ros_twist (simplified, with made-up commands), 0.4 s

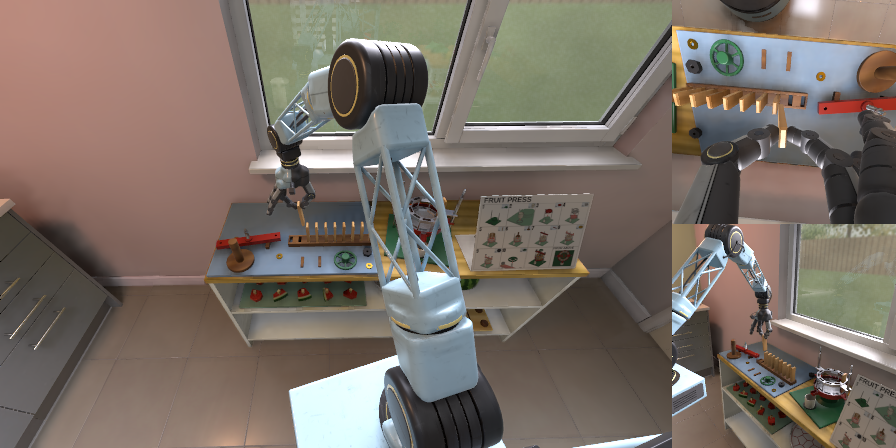R 780 104 233, -1 -4 -100, 23 97 -4, 4, tips 0 -17 175, 30 103 173, 0 11 177, -30 108 170. Camera 17 181 918, 66 -19 -72, -28 -96 0

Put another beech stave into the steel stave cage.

twist: {linear: {x: -0.045, y: -0.183, z: 0.029}, angular: {x: 0.05, y: 0.02, z: 0.28}}
gripper: {position: 0.000}
thumb: {thumb_x: 0.000, thumb_y: 0.000, thumb_z: 0.000}
index: {index_x: 0.000, index_y: 0.000, index_z: 0.000}
middle: {middle_x: 0.000, middle_y: 0.000, middle_z: 0.000}
ring: {ring_x: 0.000, ring_y: 0.000, ring_z: 0.000}
